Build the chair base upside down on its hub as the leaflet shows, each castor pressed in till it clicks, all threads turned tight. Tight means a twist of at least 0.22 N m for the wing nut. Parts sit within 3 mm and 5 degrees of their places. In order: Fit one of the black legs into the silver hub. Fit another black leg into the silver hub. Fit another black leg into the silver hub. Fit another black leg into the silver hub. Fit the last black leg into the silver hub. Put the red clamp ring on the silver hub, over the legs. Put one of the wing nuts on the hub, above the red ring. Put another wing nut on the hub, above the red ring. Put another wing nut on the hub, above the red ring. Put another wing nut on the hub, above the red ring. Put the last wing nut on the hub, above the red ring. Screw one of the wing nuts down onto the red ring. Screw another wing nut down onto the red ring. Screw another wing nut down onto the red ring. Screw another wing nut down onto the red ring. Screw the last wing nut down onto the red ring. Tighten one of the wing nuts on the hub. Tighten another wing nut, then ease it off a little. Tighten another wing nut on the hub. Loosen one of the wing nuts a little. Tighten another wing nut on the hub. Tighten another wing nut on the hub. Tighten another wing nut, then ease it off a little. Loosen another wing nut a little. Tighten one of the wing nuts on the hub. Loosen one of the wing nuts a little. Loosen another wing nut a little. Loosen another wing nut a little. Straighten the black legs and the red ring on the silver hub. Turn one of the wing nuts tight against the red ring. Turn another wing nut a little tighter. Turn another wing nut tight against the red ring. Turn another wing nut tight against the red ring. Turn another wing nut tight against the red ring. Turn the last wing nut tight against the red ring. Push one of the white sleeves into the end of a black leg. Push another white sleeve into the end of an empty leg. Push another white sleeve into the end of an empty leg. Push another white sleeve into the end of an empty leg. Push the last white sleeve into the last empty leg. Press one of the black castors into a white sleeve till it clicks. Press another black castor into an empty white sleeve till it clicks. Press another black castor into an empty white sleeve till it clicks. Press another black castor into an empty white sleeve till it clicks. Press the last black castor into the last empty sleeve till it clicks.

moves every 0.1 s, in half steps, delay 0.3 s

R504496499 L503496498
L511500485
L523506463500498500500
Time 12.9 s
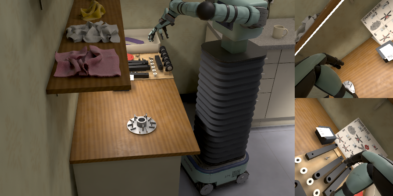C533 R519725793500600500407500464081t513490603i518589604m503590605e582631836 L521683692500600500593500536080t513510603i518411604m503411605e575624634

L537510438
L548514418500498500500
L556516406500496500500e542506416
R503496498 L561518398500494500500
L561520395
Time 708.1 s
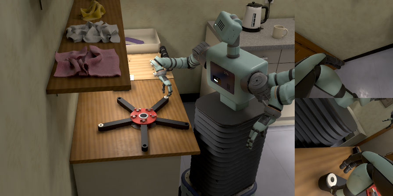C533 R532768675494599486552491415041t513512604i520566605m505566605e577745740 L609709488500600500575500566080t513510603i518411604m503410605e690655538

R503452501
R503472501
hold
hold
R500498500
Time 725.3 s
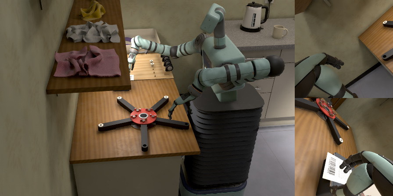C533 R473759735489599496458492410041t513512604i520566605m505566605e553739768 L539709533500600500596500528080t513510603i518411604m503410605e634655544

R551506606503516493500e551490528
R551504603503516493500
R551506603501516494500
R551506603501516494500
R551504603501516494500
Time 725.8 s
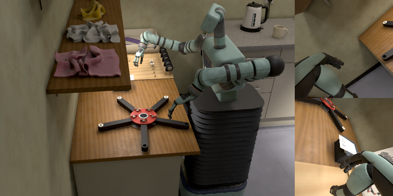C533 R488761767493600499443495418042t513512604i520566605m505567605e570736779 L539709533500600500596500528080t513510603i518411604m503410605e634655544

R550504604501516494500
R550510601501514494500
R548516595502514496500
R541524581502512496500
R531530563501510497500
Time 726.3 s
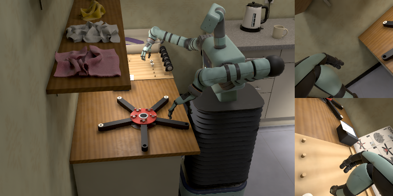C533 R502763796497600500431498428042t513512604i520567605m505567605e581731785 L539709533500600500596500528080t513510603i518411604m503410605e634655544

R520532540501508497500
R510528518
R505516504
R503504501
hold
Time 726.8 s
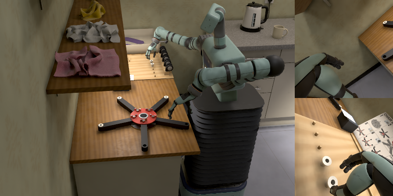C533 R510771813500600499425499434042t513512604i520567605m505567605e582730786 L539709533500600500596500528080t513510603i518411604m503410605e634655544

hold
hold
R502496499
hold
R502494499
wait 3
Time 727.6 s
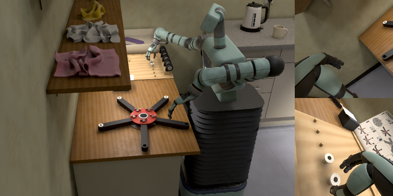C533 R510773814500600500425500434042t513512604i520567605m505567605e581731785 L539709533500600500596500528080t513510603i518411604m503410605e634655544

R502506499
R502516499
R502518499
R502518499503500501500
R502516499
R502512499
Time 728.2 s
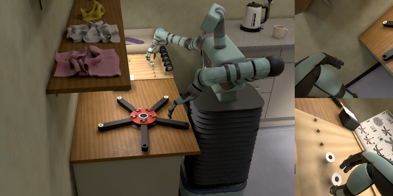C533 R510775813500600500425500434042t513512604i520567605m505567605e581731785 L539709533500600500596500528080t513510603i518411604m503410605e634655544

R503508501
R503504501
R502502499
hold
hold
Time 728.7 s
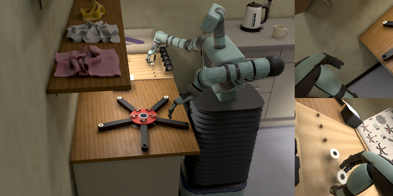C533 R510779814500600501425500434042t513512604i520567605m505567605e580734784 L539709533500600500596500528080t513510603i518411604m503410605e634655544

Rt500503500i500497500m500497500
Rt500505500i500495500m500495500
Rt500505500i500495500m500495500
Rt500504500i500495500m500495500
Rt500504500i500495500m500495500
Ri500495500m500495500
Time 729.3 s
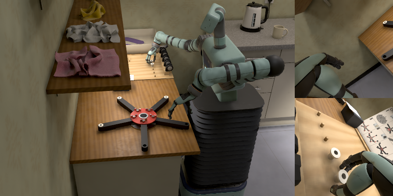C533 R510780814500600501425501434037t513515604i520564605m505564605e580734783 L539709533500600500596500528080t513510603i518411604m503410605e634655544

Rt500504500i500495500m500495500
Rt500504500i500495500m500495500
Rt500504500i500495500m500495500
Rt500504500i500495500m500495500
Rt500504500i500494500m500495500
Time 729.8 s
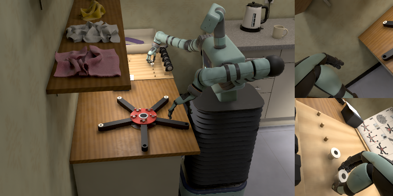C533 R510780814500600501425501434024t513520604i520556605m505556605e580734783 L539709533500600500596500528080t513510603i518411604m503410605e634655544

Rt500504500i500494500m500495500
Rt500501499i499499499m500499499
Rt500505498i499498498m500498498
Rt500510497i499496498m500496497
Rt501511498i499495499m500495498
